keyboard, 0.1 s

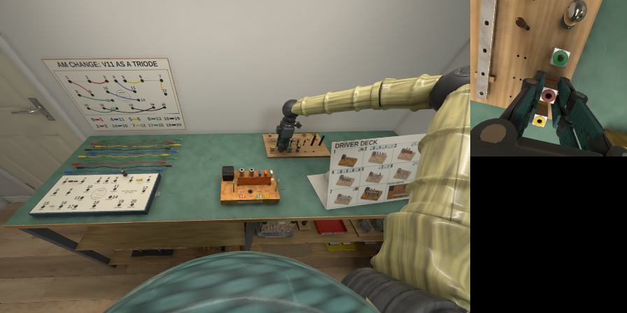R 265 616 701, 0 100 1, 2 1 -100, 21. Base. Camera 679, 0 71 71, 100 0 0

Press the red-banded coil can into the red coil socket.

> a5 r18 s7 x21
